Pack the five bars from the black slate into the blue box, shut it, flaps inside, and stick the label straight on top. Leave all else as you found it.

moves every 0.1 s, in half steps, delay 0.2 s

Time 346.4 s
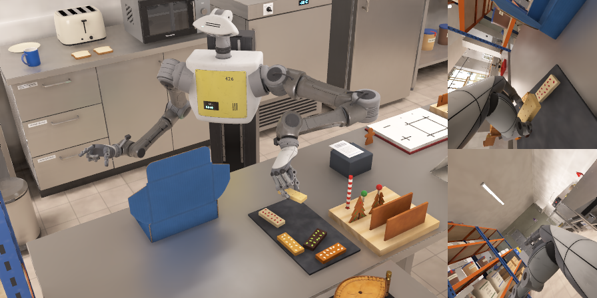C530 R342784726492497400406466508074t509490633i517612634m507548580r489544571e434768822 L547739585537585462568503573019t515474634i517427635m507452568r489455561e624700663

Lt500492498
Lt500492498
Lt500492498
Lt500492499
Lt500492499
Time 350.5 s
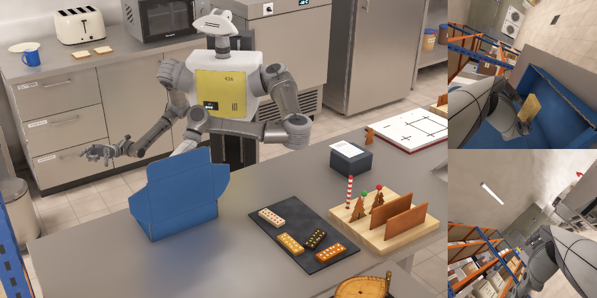C530 R342784726492497400406466508074t509490633i517612634m507548580r489544571e434768822 L456734593522587457588501547018t515474634i517427635m507452568r489453560e556705628

L449542464t501481495
L471566475t501481495
L487586483t501481495
L494590487t501481495e491554511
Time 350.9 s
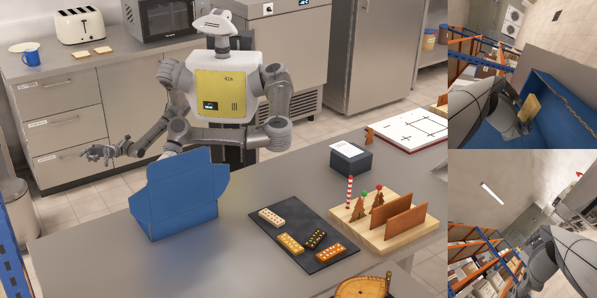C530 R342784726492497400406466508074t509490633i517612634m507548580r489544571e434768822 L441741585523585453588502547018t515474634i517427635m507452568r489453560e540707628

L500572493t501481495e499540509
L504546498t501486497i502514497
L505522499t500495499i500505499
L504506500t500501500i500499500
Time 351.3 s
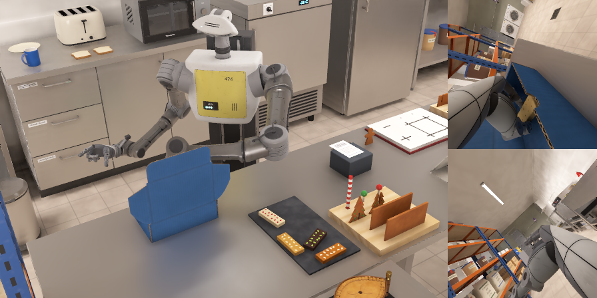C530 R342784726492497400406466508074t509490633i517612634m507548580r489544571e434768822 L439758582523585452589502546018t515474634i517427635m507452568r489453560e538717630

hold
Lt500501500
Li500499500
Lt499503500i500497500
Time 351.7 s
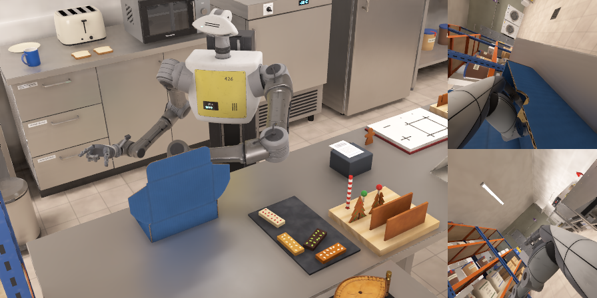C530 R342784726492497400406466508074t509490633i517612634m507548580r489544571e434768822 L440760582522585452589503546021t514475634i516425636m507452568r489453560e538719631

Lt499504500i500496500
Lt499503500m500500501
Lt500501500i500498500m500501506r500502505
Lr500503507
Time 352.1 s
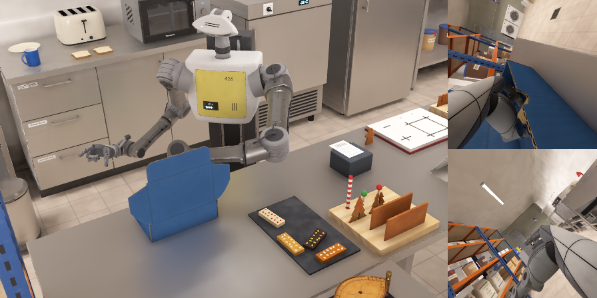C530 R342784726492497400406466508074t509490633i517612634m507548580r489544571e434768822 L440760582522585452589503546026t514478634i516422636m507452568r489453560e538719631

Li500499500m500500506r500503507
Lm500500506r500501506
Lm500500506
hold
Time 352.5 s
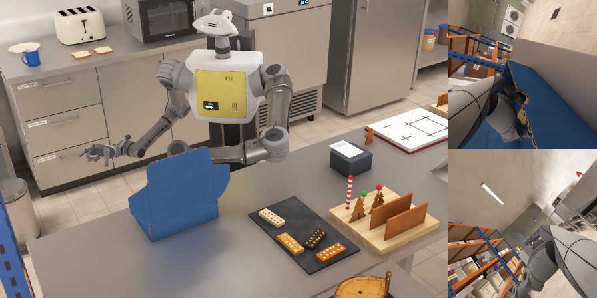C530 R342784726492497400406466508074t509490633i517612634m507548580r489544571e434768822 L440760582522585452589503546026t514479634i516420636m507453575r489457568e538719631

Lr500500501
Lr500500501
hold
L504498500
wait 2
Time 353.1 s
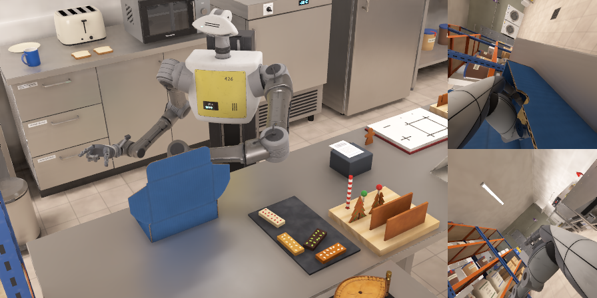C530 R342784726492497400406466508074t509490633i517612634m507548580r489544571e434768822 L440760582522585452589503546026t514479634i516420636m507453580r489456571e538719631

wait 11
L502452501t500502500i500498500
L505406503
L512392512
L520402521i500499500e516440489
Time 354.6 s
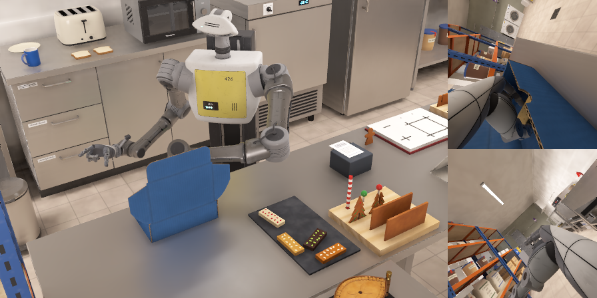C530 R342784726492497400406466508074t509490633i517612634m507548580r489544571e434768822 L440757582522585452589503546027t514479634i517420636m507453580r489456571e539717630

L544430531503498499500
L569456540506498501500
L588480544508500502500
L596492547509500501500
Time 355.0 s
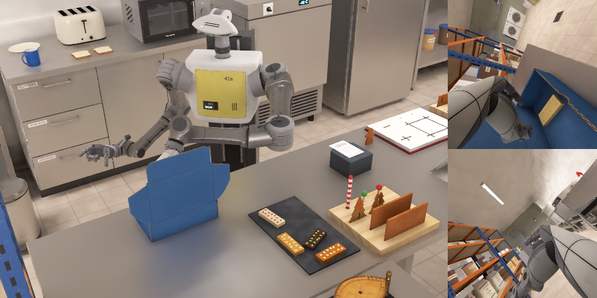C530 R342784726492497400406466508074t509490633i517612634m507548580r489544571e434768822 L445737586522585452589503546029t513481634i516418636m507453580r489456571e544706628

L599498549509498501500
L598498550509498501500
L600496551511498502500e597494522
L601496550511498502500e598488527
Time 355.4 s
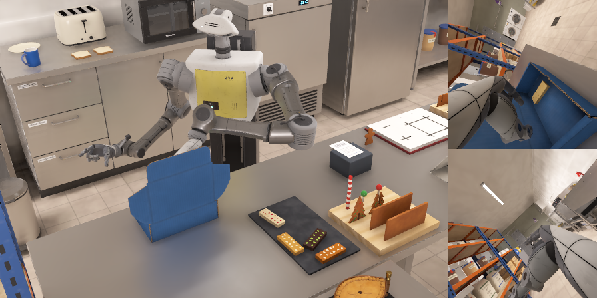C530 R342784726492497400406466508074t509490633i517612634m507548580r489544571e434768822 L464734596520588456589503546029t513481634i516418636m507453580r489456571e564706629

L600498547511498502500
L597500545509498501500
L594502534509498501500
L589504519509498501500
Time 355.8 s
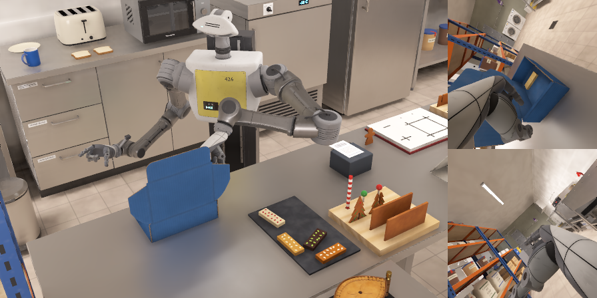C530 R342784726492497400406466508074t509490633i517612634m507548580r489544571e434768822 L486733607518591462588502547029t513481634i516418636m507453580r489456571e586705635

L583508502505496499500
L577514486501494498500
L567518466495492497500
L560520448490490494500
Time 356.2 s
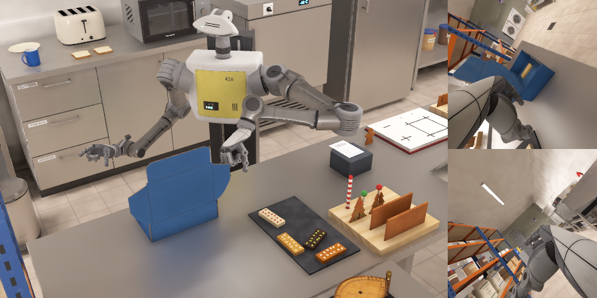C530 R342784726492497400406466508074t509490633i517612634m507548580r489544571e434768822 L505734611518592466588501548029t513481634i516418636m507453580r489456571e605703645

L554524430488488493500
L552526419485488493500
L550528414485488493500
L547528419487490494500e501516505
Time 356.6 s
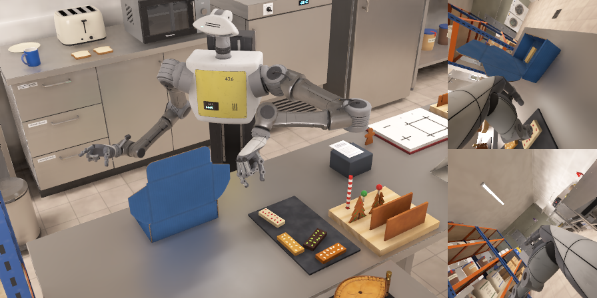C530 R342784726492497400406466508074t509490633i517612634m507548580r489544571e434768822 L519739600523589462584501554029t513481634i516418636m507453580r489456571e613704652

L529518448490494497500e501510503
L514506478e498502499
L503502495497500498500
hold
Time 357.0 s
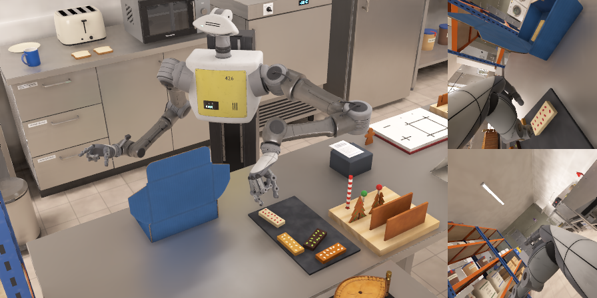C530 R342784725492497400406466508074t509490633i517612634m507548580r489544571e434768822 L528744583530585457580503560029t513481634i516418636m507453580r489456571e614707654

L499498502
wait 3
L498498503
hold
hold
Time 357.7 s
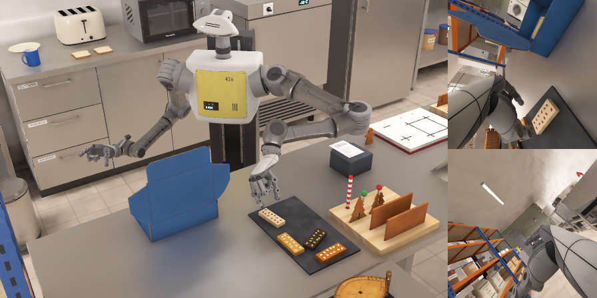C530 R342784726492497400406466508074t509490633i517612634m507548580r489544571e434768822 L529744582530584456580503560029t513481634i516418636m507453580r489456571e614707654

L499498502
hold
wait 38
L505532496
L508564491
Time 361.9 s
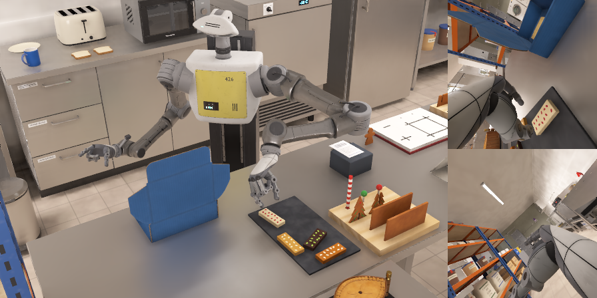C530 R342784726492497400406466508074t509490633i517612634m507548580r489544571e434768822 L528744582530584456580503560029t513481634i516418636m507453580r489456571e614708653

L508568491
L506554494
L503530499
hold
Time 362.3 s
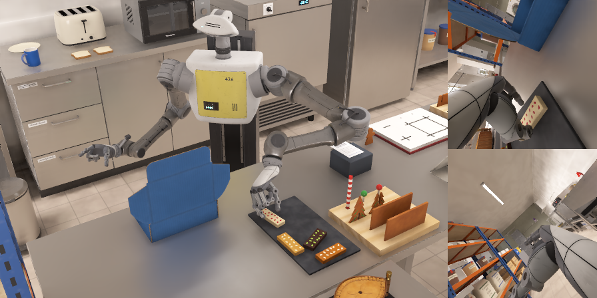C530 R342784726492497400406466508074t509490633i517612634m507548580r489544571e434768822 L530756580530584456580503560029t513481634i516418636m507453580r489456571e614714654

L501500503
Lt500499501i500502500
Lt501495501i500506500
Lt501492500i500509500
Lt501494500i500506500
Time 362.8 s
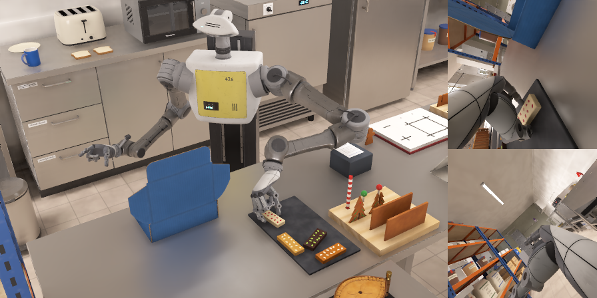C530 R342784726492497400406466508074t509490633i517612634m507548580r489544571e434768822 L530759580530584456580503560029t513481634i516418636m507453580r489456571e614716655

Lt501495500i500506500
Lt500498499i500504499
Lt501490497i501511497m500500498r500500498
Lt501483495i502518495m500500496r500500497
L499492502t502479495i503519495r500500497
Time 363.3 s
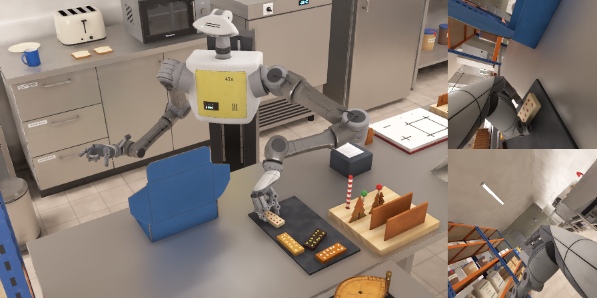C530 R342784726492497400406466508074t509490633i517612634m507548580r489544571e434768822 L530759580530584456580503560019t514475634i516426636m507453580r489456571e614716655

L498466503t502480495m500500497r500500497
L496436507t501480495m500500497r500500497
L493412512500498500500t502481495i502519494m500500497r500500497
L492406514t501481495m500500497r500500497
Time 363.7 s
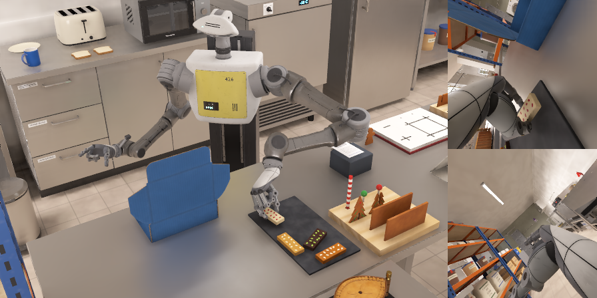C530 R342784726492497400406466508074t509490633i517612634m507548580r489544571e434768822 L530754580530584456580503560017t515473634i518427635m507453575r489456567e614715655

L494438510500500500500t502481495m500500497r500499497
Lt502480495m500500497r500499497
Lt502480495m500500497r500499497
Lt502480495m500499497r500499498
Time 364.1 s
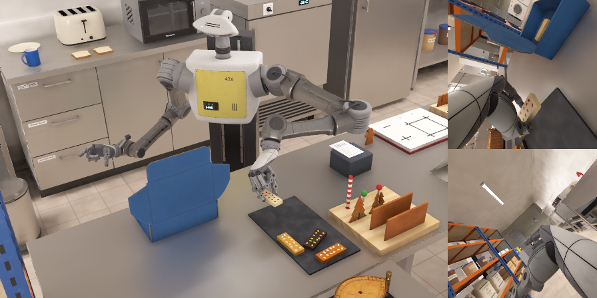C530 R342784726492497400406466508074t509490633i517612634m507548580r489544571e434768822 L528739582531584455580503560017t515473634i517427635m507452571r489456564e614706653

L501498503t502480495r500499498
Lt502480495r500499499
Lt502480495r500499499
Lt502480495
Lt502480495
Lt502480495
Lt502480495
Lt502480495
Lt502480495
Lt502480495
Lt502480495
Lt502480495
Lt502480495
Lt502480495
Lt502480495
Lt502480495
Lt502480495
Lt502480495
Lt502480495
Lt502480495
Lt502480495
Lt502480495
Lt502480495
L494496510502498501500t502480495
L476490544505488503500t502480495e485496486
